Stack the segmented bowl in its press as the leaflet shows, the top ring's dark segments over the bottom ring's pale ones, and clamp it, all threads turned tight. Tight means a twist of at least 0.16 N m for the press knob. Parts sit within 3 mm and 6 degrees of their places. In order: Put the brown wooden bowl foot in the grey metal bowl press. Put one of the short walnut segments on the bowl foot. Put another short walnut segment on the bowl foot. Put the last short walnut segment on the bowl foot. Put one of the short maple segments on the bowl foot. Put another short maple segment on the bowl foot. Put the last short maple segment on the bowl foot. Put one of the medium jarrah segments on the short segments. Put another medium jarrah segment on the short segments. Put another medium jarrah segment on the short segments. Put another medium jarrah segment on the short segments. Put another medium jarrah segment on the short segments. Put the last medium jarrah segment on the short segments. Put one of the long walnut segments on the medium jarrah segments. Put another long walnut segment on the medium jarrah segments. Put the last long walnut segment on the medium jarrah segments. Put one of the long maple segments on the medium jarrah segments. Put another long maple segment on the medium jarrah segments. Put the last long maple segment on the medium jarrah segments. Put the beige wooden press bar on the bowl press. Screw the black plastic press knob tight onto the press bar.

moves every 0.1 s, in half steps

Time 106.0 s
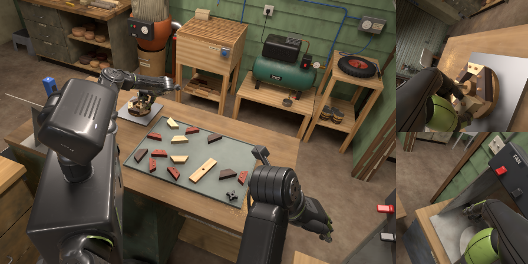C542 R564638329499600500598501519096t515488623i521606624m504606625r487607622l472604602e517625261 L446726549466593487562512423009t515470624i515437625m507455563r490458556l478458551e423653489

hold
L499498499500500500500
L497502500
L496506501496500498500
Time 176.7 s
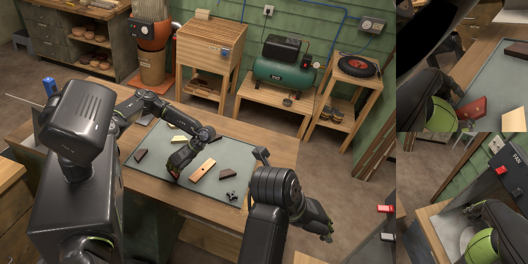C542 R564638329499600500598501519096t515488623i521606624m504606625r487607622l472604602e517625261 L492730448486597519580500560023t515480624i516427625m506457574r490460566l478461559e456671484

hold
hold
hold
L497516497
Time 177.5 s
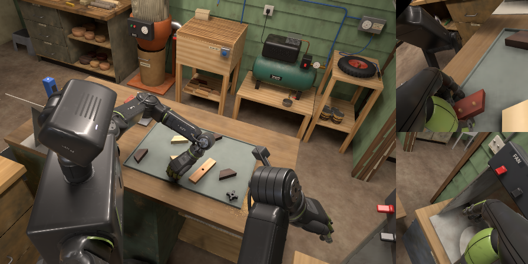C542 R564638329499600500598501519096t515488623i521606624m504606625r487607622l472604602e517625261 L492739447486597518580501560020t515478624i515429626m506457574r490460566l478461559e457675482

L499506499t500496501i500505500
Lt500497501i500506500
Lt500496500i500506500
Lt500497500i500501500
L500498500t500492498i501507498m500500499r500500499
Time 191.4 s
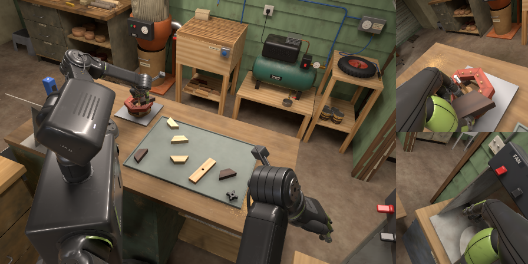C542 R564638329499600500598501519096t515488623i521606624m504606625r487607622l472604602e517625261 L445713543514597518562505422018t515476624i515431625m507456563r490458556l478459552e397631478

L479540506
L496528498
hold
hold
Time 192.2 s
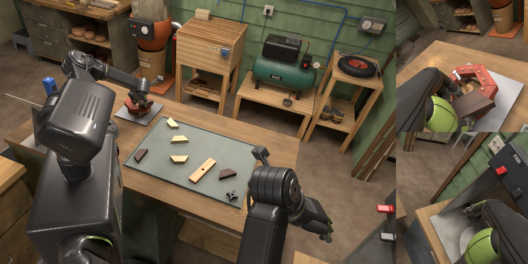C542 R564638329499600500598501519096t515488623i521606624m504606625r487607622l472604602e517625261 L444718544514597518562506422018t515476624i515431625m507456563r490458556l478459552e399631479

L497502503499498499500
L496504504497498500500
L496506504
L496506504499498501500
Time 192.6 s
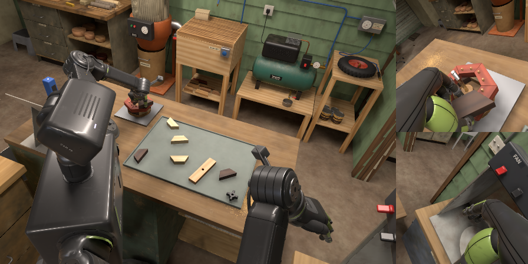C542 R564638329499600500598501519096t515488623i521606624m504606625r487607622l472604602e517625261 L444720545514598517563504422018t515476624i515431625m507456563r490458556l478459552e399632480

L496504504
L497502500
L496502498
L497502497
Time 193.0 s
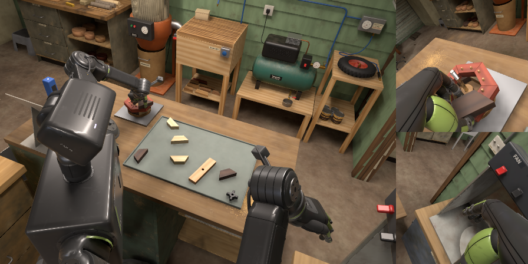C542 R564638329499600500598501519096t515488623i521606624m504606625r487607622l472604602e517625261 L443721546513598516563504423018t515476624i515431625m507456563r490458556l478459552e400633480

L499502499
L499506499
L499508499
L500506497
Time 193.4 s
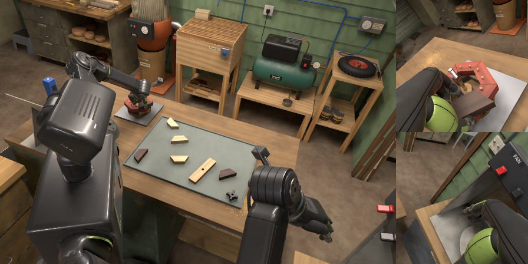C542 R564638329499600500598501519096t515488623i521606624m504606625r487607622l472604602e517625261 L443723546513598516563504423018t515476624i515431625m507456563r490458556l478459552e401634481

L499502496
hold
hold
L499500499
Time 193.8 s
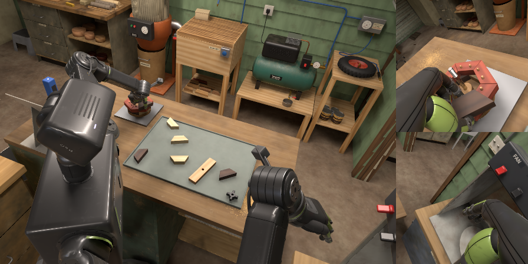C542 R564638329499600500598501519096t515488623i521606624m504606625r487607622l472604602e517625261 L443723546513598516563505423018t515476624i515431625m507456563r490458556l478459552e401634481

Lt500487497i502513497m500499499r500499500l500500499
Lt500495499i501505499m500499500l500500499
L500498497t500501500i500499500m500501500r500501500l500500501
Lt500503500i500497500m500501501r500501500l500500501
Lt500505500i500495500
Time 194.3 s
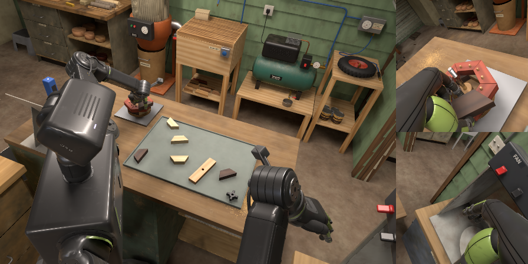C542 R564638329499600500598501519096t515488623i521606624m504606625r487607622l472604602e517625261 L443723546513598516563504423021t515479624i515428625m507456563r490459556l478459552e401634481

L499498496t500506500i500494500m500501504r500501502l500500501
Lm500500506r500501506l501503503
Li500498500m500500506r500500505l501502504
Lm500500506r500500503
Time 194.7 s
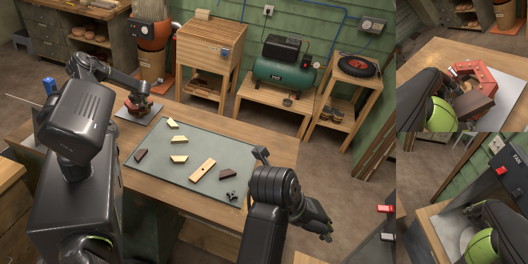C542 R564638329499600500598501519096t515488623i521606624m504606625r487607622l472604602e517625261 L443723545513598516563504423029t515484624i515423625m507456569r490459561l478461555e401634481

L500496497m500500505r500500502
L500492497r500500502l501500502
L500480497r500500502
L499466496r500500502l500500502
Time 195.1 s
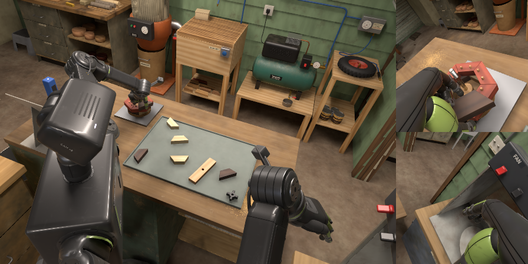C542 R564638329499600500598501519096t515488623i521606624m504606625r487607622l472604602e517625261 L443722545513598516563504423029t515484624i515423625m507456574r490459564l479461557e401633481

L497450491499496499500r500500502l500500502
L493438484497488500500l500500502e482486487
L491448459496466504500t501495500i501505500e493498496
L491470429493444507500t500499500i500501500
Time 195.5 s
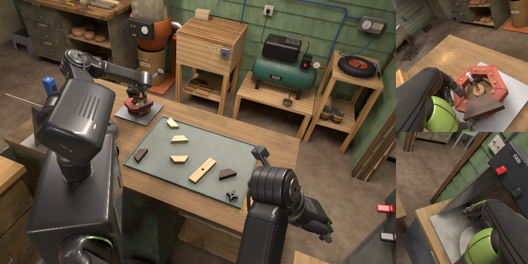C542 R564638329499600500598501519096t515488623i521606624m504606625r487607622l472604602e517625261 L442710539509598516576504435026t515482624i515425625m507456574r490459566l479461559e397630478

L499486402487430507500
L507496386484424507500
L520502376486424505500
L532504374484426504500
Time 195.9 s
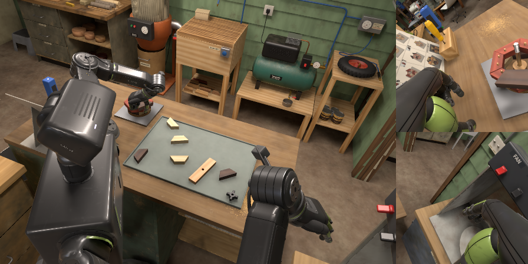C542 R564638329499600500598501519096t515488623i521606624m504606625r487607622l472604602e517625261 L444709515498600508599503484027t515483624i515424625m507456574r490459566l479461559e403635482

L543504377484430501500e545524521
L553506378486432500500e546524520
L561510384486436500500
L572510390486438497500
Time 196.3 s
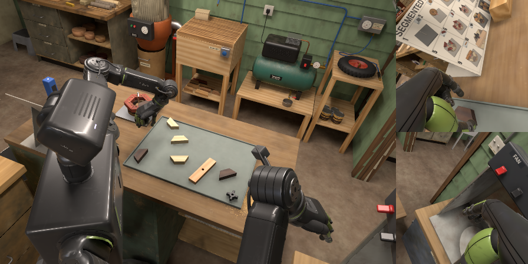C542 R564638329499600500598501519096t515488623i521606624m504606625r487607622l472604602e517625261 L455711492497600499596503527027t515483624i515424625m507456574r490459566l479461559e412641486

L581512396487438495500
L588512401489440494500
L596510409489442491500
L600512417490442490500
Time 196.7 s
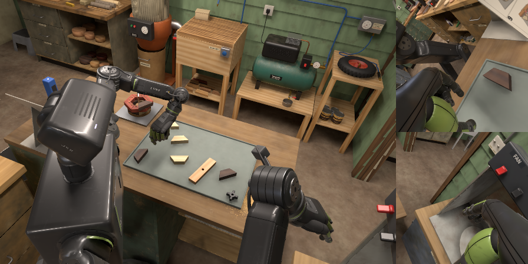C542 R564638329499600500598501519096t515488623i521606624m504606625r487607622l472604602e517625261 L477714470505599491573503569027t515483624i515424625m507456574r490459566l479461559e422650489

L605514422492442491500
L610514430493442490500
L616514440495442489500
L619516448495442489500
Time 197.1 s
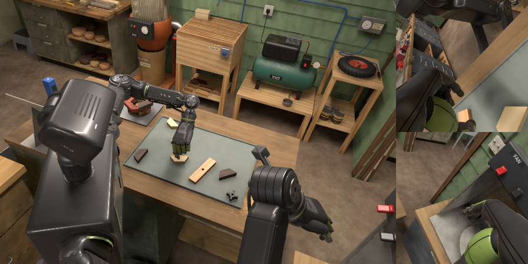C542 R564638329499600500598501519096t515488623i521606624m504606625r487607622l472604602e517625261 L498716457514599491543502590027t515483624i515424625m507456574r490459566l479461559e432659489

L623518455496440487500
L624520462498440486500
L624522474500440486500
L621524485502442487500
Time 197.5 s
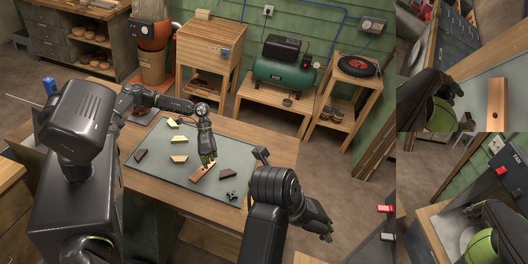C542 R564638329499600500598501519096t515488623i521606624m504606625r487607622l472604602e517625261 L528722450526597499496502600027t515483624i515424625m507456574r490459566l479461559e443668487

L611526492502446487500e551526484
L592528498500454489500
L566532500502464490500
L542534501503476494500
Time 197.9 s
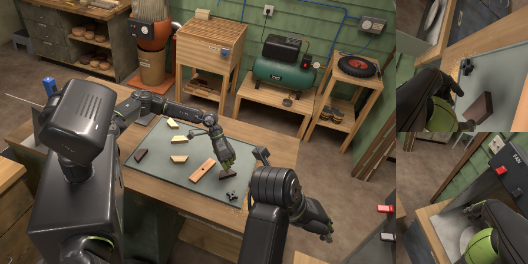C542 R564638329499600500598501519096t515488623i521606624m504606625r487607622l472604602e517625261 L546728450530595509466502594027t515483624i515424625m507456574r490459566l479461559e453673484

L520522501502488496500
hold
L499500499501498499500
hold
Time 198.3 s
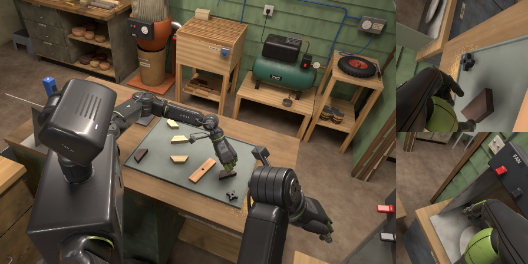C542 R564638329499600500598501519096t515488623i521606624m504606625r487607622l472604602e517625261 L548730450531595510463502593027t515483624i515424625m507456574r490459566l479461559e454674483

L500498497
L500500497
L501514499
L501532499
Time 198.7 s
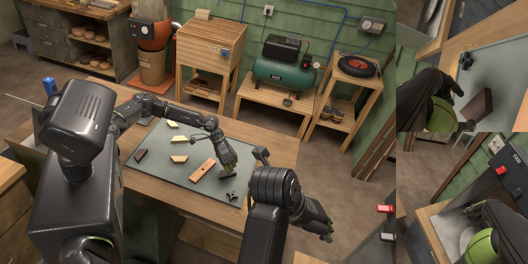C542 R564638329499600500598501519096t515488623i521606624m504606625r487607622l472604602e517625261 L549733450531595510463502593027t515483624i515424625m507456574r490459566l479461559e454675483

L500540497
L499538499t500496500i500504500
L497522500i500505500
Lt500496500
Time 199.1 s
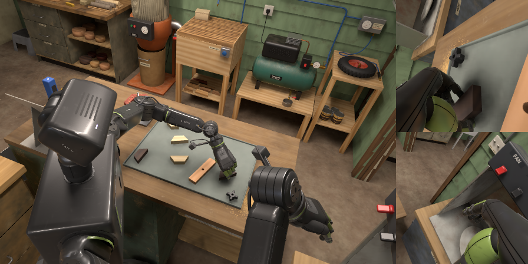C542 R564638329499600500598501519096t515488623i521606624m504606625r487607622l472604602e517625261 L549739450531595510463502593023t515480624i515427625m507456574r490459566l479461559e455678482

L497498500t500497500i500504500
L497498500t500497500i500504500
Lt500497500i500505500
Lt500496499i501505499
Lt501490498i502510497m500500497r500500498l500500498
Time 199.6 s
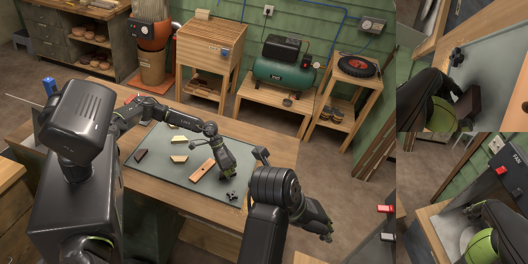C542 R564638329499600500598501519096t515488623i521606624m504606625r487607622l472604602e517625261 L548739450531595510463502593019t515478624i515431625m507456574r490459566l479461559e455678482

L499496499t501483496i502516495r500500497l501500497
L499480499i502515496m500500497r500500497
L497460497m500500497r500500497l501499497
L490438498i502515496m500500497r500500497
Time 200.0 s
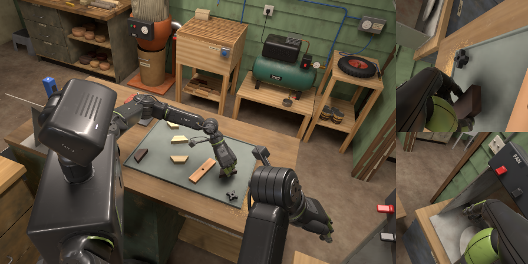C542 R564638329499600500598501519096t515488623i521606624m504606625r487607622l472604602e517625261 L548736450531595511463502593018t515477624i516431625m507456570r490459562l479461556e455676482

L480424499m500500497r500500497l500500498
L450422503500498500500t502483496m500500497r500500497l500500498
L413426507500494500500
L389436520500488500500m500500497r500499497l500499498
